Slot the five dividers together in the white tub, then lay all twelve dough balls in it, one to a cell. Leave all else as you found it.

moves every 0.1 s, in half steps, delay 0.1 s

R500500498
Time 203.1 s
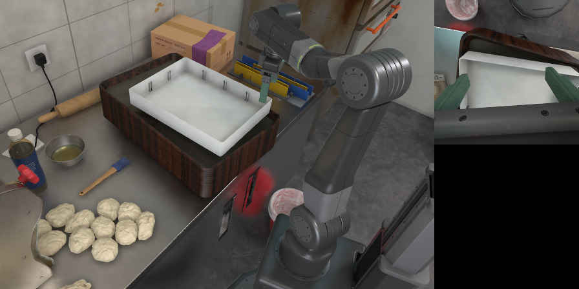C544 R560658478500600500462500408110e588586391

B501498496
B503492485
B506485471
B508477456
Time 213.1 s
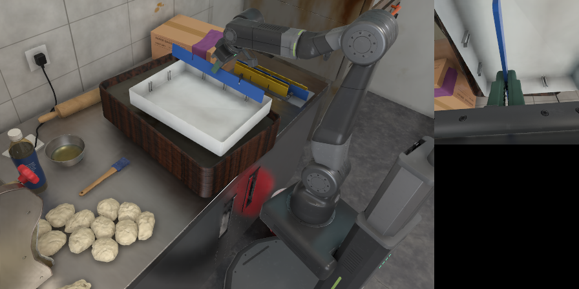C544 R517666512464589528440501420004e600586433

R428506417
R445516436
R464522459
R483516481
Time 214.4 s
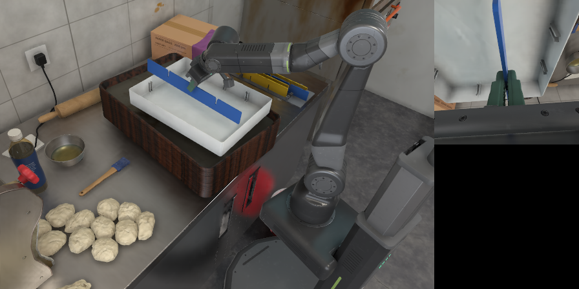C544 R500671493462588528440500420004e596586433

R504520498
R508518494
R508516494500502498500
R504518498498502494500
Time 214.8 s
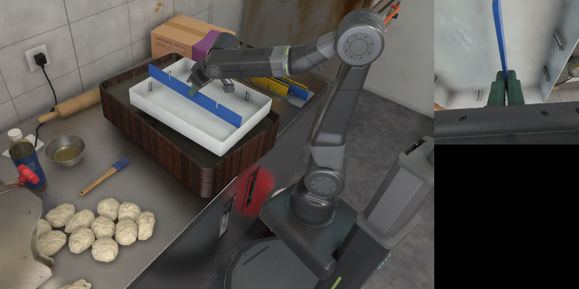C544 R501677493462588528440500420004e595587433

R502522500496500494500
R502524500496500496500
R500524500496500498500
R500530502498500498500
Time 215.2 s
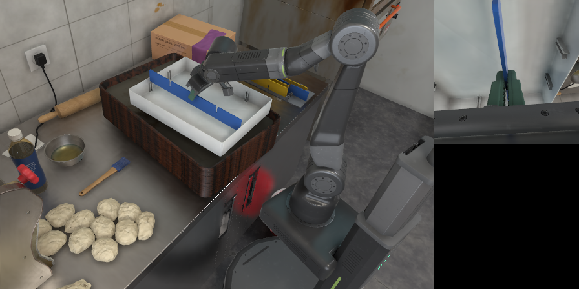C544 R501680493465590527440500420004e592587434

R500534502
R500532500
R502526500
R502520500
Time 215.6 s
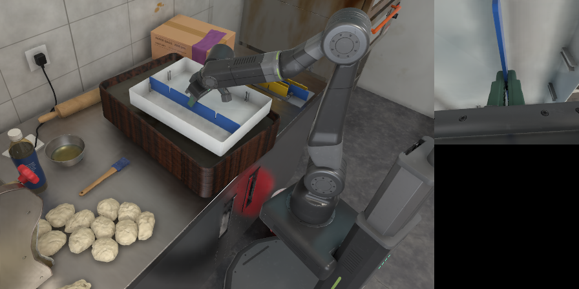C544 R500688493466591526440500420004e588588436

R502512500
hold
hold
R502498500
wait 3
R500500500500500500510
R500500500500500500509
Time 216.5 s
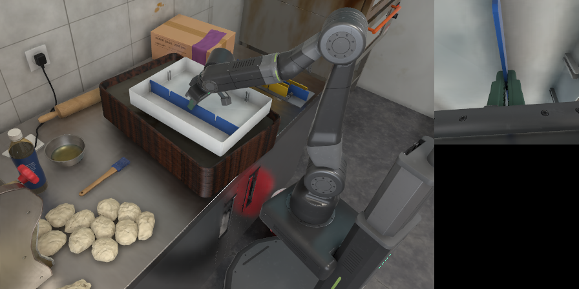C544 R500690493466591525440500420004e586588436

hold
hold
R502496500
R502474500
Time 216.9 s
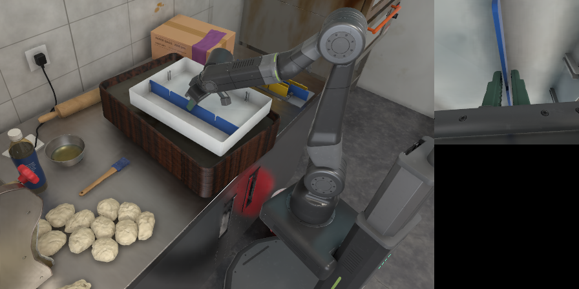C544 R500691493466591525440500420013e586588436

R504444500
R512422507
R523414523
R544436550498500496500
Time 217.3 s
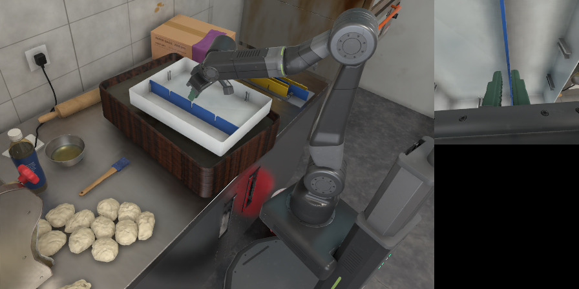C544 R502678494466591525440500420013e592587435

R567466575496500494500
R578490591496500494500
R582498595496502494500
R584500594496502494500
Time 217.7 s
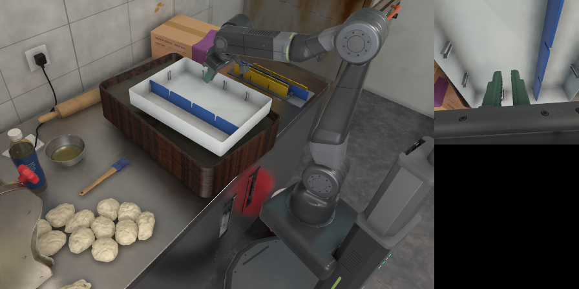C544 R515671510469592523440500420013e596586435

R584502592498500494500
R584502592498500494500
R584500594498500494500
R584502594496502492500
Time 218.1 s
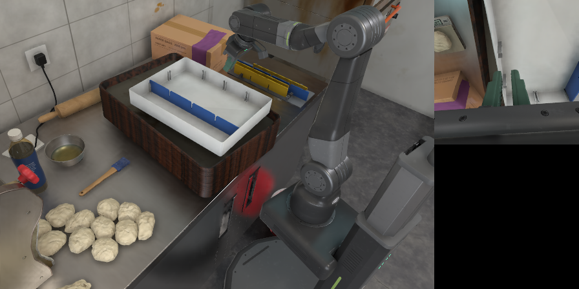C544 R533672530472594520440499420013e595587442

R582502593496502492500
R582500593498500494500
R582500593498500494500
R584500592498502494500
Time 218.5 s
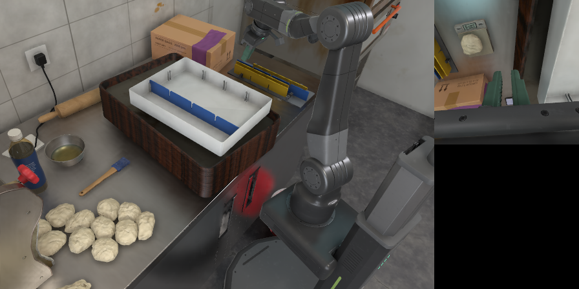C544 R550672550476596517440499420013e592590454

R582500593496502494500
R582500591496500494500
R582504591498500492503
R582510591498500492500
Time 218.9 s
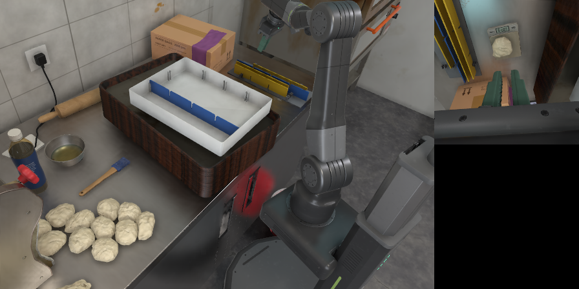C544 R568672571480597514440499420013e592595470

R580516591496500492500
R574526589496502494500
R566536585498502496503
R553554576500500496495
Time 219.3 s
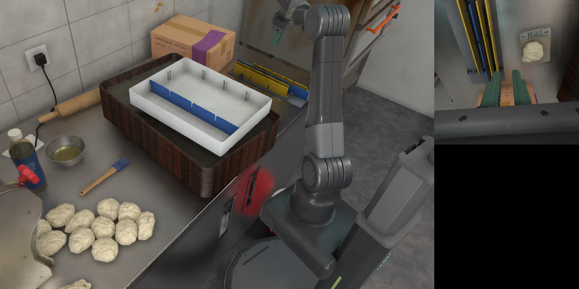C544 R582676588485598511439499420016e594605489

R539572564
R520588549
R508596536
R499600526
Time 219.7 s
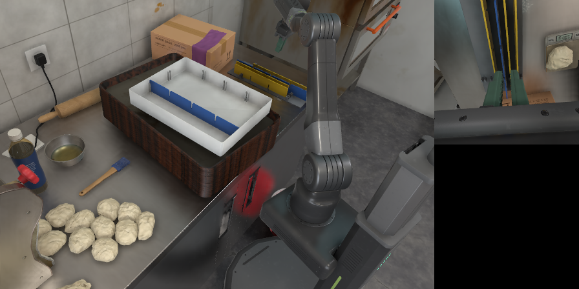C544 R591693604486599510439500420011e596618505

R499600520
R499596512
R500586504
R500556498
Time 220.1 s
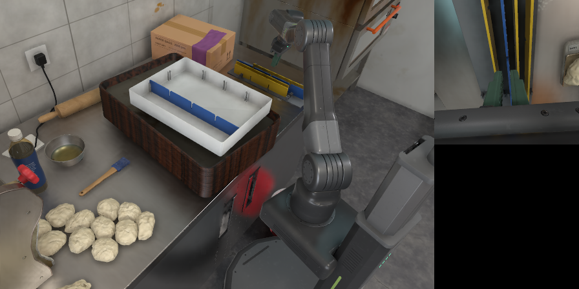C544 R591715608486599510439500420011e595627513

hold
hold
R498498498
hold
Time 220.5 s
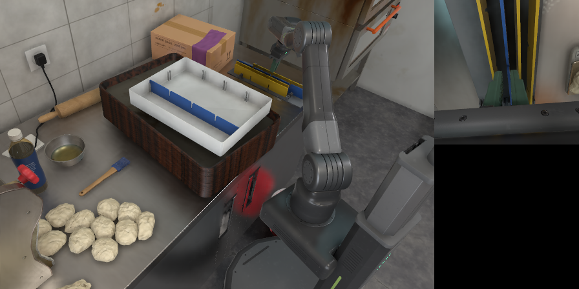C544 R591720608486598511439500420011e595629514

R500506498
R500512496
R500518496
R500518498
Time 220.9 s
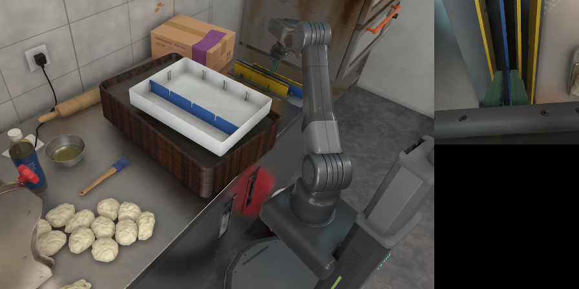C544 R591722608486598511439500420011e594629515

R500518498
R500518498
R500518498
R500520498
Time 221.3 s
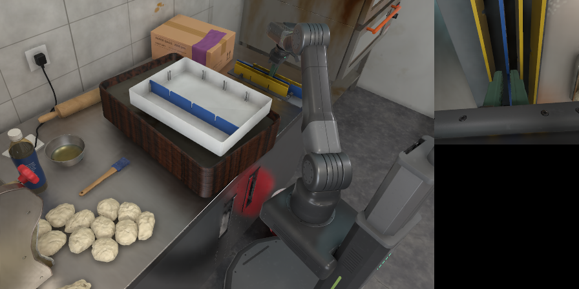C544 R591726608486598511439500420011e594631516

R500520496
R500518496500500500489
R498510496
R498504496
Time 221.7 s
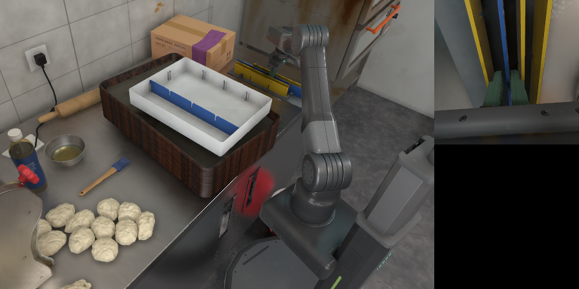C544 R591731608486598511439500420011e594633517

hold
hold
hold
R500476498
R500450498
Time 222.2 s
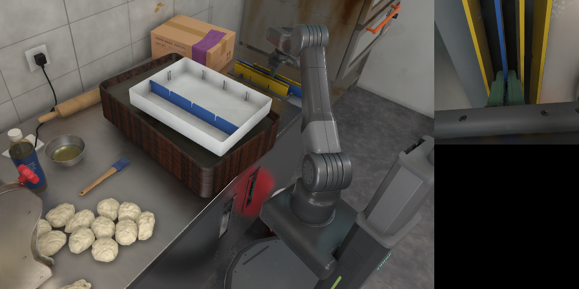C544 R591731608486598511439500420004e594633517

R500420498
R500402494
R499386486
R501380476
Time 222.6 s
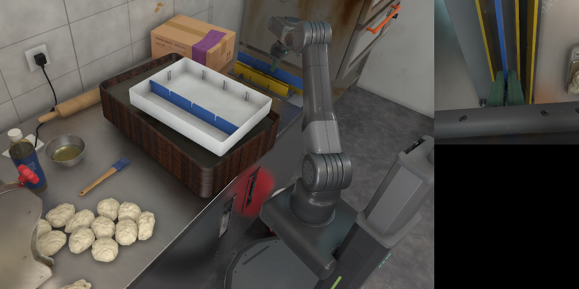C544 R591717608486598511439500420004e594627513

R501376468
R498376464
R490382454
R477392441
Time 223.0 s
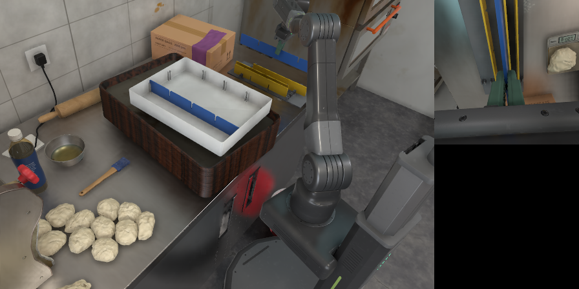C544 R591691602486598511439500421004e596617504

R457408426
R440428414500500502500
R428450409
R422466405
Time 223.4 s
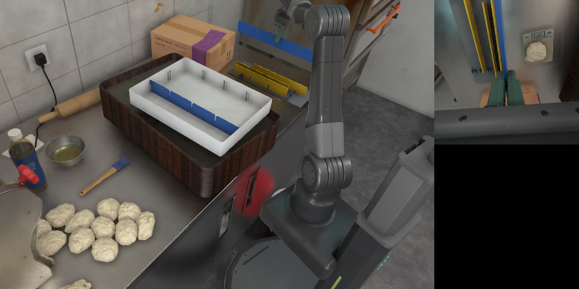C544 R583672587486598511439500421004e594604488

R416480404500500502500
R414488404
R414494404500498502500
R414498406502498502500
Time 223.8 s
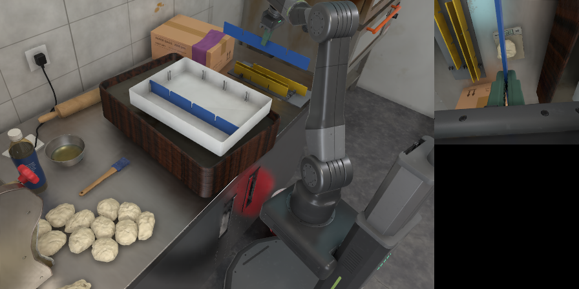C544 R565667567485598512439500421004e591595470

R414500406
R414500406500500502500
R414500406
R414500406500500502500
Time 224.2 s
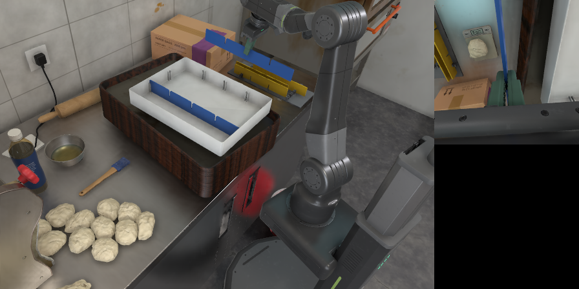C544 R547667547484598513440501420004e590590456

R414498406
R414498406500498504500
R418502409500498504500
R426506419
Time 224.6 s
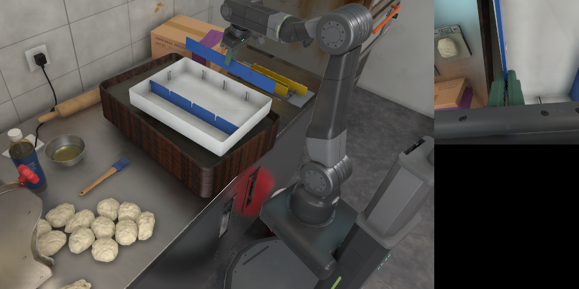C544 R531667530484598513439501420004e590588445

R443516438
R462522460
R483516481
hold
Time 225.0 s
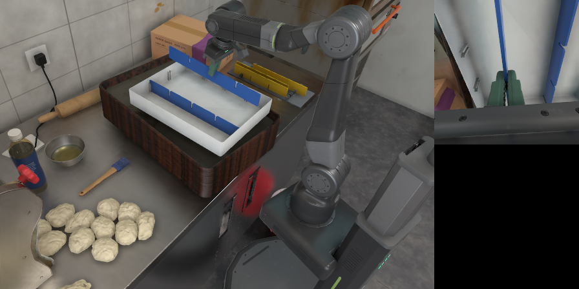C544 R516670514483598514440500420004e588588442

hold
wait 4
R502500500
hold
hold
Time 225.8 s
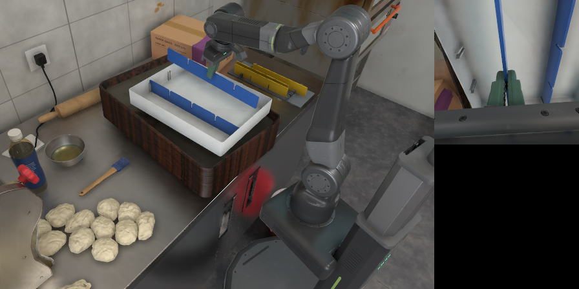C544 R515671513482598513440500420004e588588442

R502498500
hold
R502502500
R504510498
R506516498502500502500
R504520498
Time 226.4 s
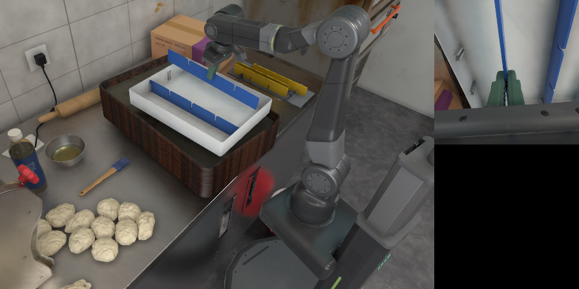C544 R516673513482597513440500420004e588588442

R504518496500500500500
R508516494
R508516494498500498500
R506518496498500496500
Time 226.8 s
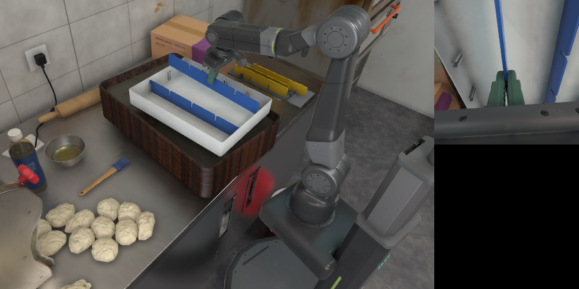C544 R517677512482597514440500420004e588588442

R502522498496500494500
R502522500496500494500
R502526500
R500530500
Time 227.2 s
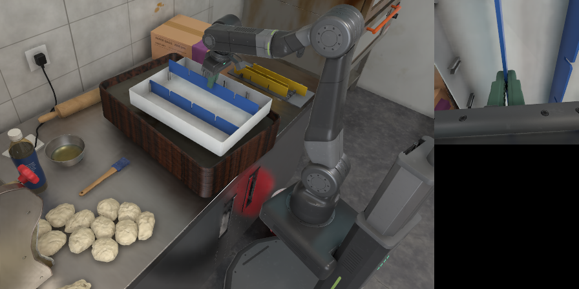C544 R517682513486598511440500420004e585589444

R500532500
R500532500
R502528498
R502520500
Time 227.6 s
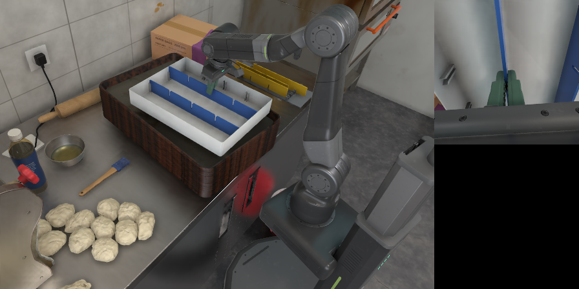C544 R516689513486598511440500420004e582590446

R502510500
R502504500
hold
hold
R502498500
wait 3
R502500500500500500510
R502500500500500500509
hold
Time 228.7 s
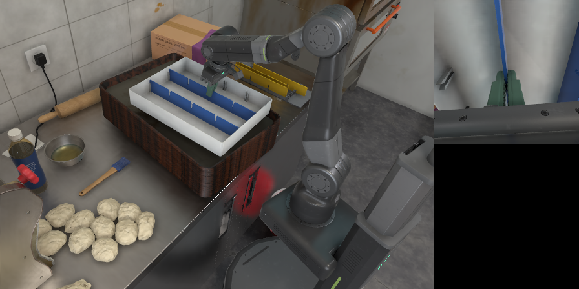C544 R516691513486598511440500420004e581590447

hold
hold
hold
R500486498
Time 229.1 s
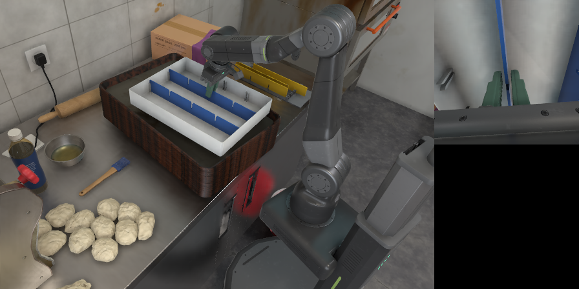C544 R517691513486598511440500420013e581590447

R500458498
R506430504
R519416521
R536424545
